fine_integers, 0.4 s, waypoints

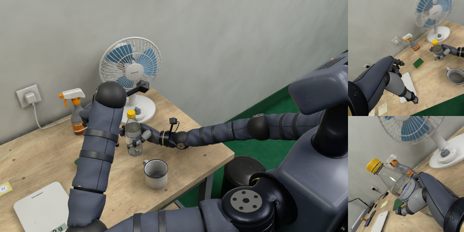R 705 151 945, 21 98 -4, 98 -21 0, 81, tips 15 -1 124, 21 95 125, 4 95 125, -12 96 122, -28 97 106. L 531 302 1201, 0 0 -100, -100 0 0, 72, tips 15 12 123, 16 -105 124, 6 -44 75, -10 -40 66, -22 -39 60. Camera -119 570 1849, 59 -47 -66, -62 -78 0
70459,15077,94461,-13916,-11274,-13441,8132,1490,-129,12437,2105,9513,12534,406,9493,12517,-1242,9613,12160,-2776,9662,10633,53140,30153,120074,22208,-22209,1,7205,1515,1231,12299,1560,-10549,12381,612,-4400,7483,-1016,-3994,6643,-2169,-3887,5978

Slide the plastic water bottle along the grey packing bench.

70460,15063,94462,-13921,-11257,-13442,6955,1497,537,12437,2102,8776,12536,408,8821,12517,-1239,8923,12159,-2779,9396,10755,53126,30171,120072,22213,-22204,2,7198,1509,1202,12308,1574,-10567,12421,664,-4325,7507,-1023,-4001,6639,-2108,-3887,6022
